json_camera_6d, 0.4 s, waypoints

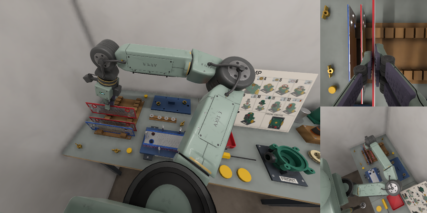R -239 -5 494, -34 60 72, 16 -72 67, 3. Base. Camera 519, 0 -67 -74
{"arm": {"position": [-0.239, -0.005, 0.494], "rotation": [-0.927, -0.345, -0.144, 0.163, -0.720, 0.674], "gripper": 0.003}, "base": [0.000, 0.000, 0.000]}

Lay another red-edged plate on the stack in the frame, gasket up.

{"arm": {"position": [-0.164, -0.011, 0.457], "rotation": [-0.909, -0.412, -0.058, 0.156, -0.467, 0.870], "gripper": 0.000}, "base": [0.000, 0.000, 0.000]}
